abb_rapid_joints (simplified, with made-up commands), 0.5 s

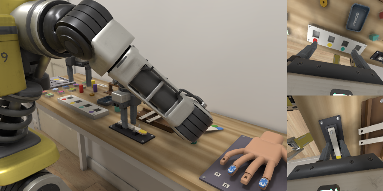R joints 34 37 -58 131 52 -110 171, 286 -126 35, 0 0 -100, 99 -11 0, 30. L joints 86 58 -92 128 -95 87 -110, 341 199 118, 0 0 -100, 0 -100 0, 110. Torso joints 401. Base. Camera -247 -576 377, 76 56 -33, 59 -81 1
T_ROB_R: MoveAbsJ [34.0,36.7,-57.6,131.4,51.8,-110.4,170.8], v10, fine, tool0;
T_ROB_R: g_MoveTo 30.3;
T_ROB_L: MoveAbsJ [86.3,57.7,-92.1,127.9,-94.8,87.1,-109.7], v10, fine, tool0;
T_ROB_L: g_MoveTo 110.0;
Set_torso [401.0];
Set_base [0.0,0.0,0.0];

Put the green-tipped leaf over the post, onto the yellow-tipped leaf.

T_ROB_R: MoveAbsJ [44.9,37.8,-61.6,128.2,60.4,-107.9,154.7], v100, fine, tool0;
